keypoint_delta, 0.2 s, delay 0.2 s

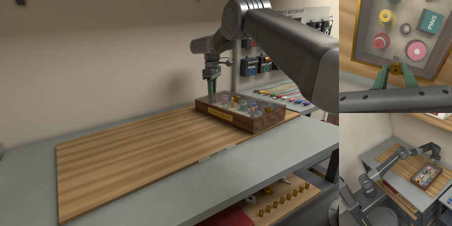R 189 290 945, 0 100 0, -59 0 -81, 31. Base. Camera 381, -3 38 93, 100 9 0

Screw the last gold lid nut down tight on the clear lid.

R501500499459500509539500492 B500500500
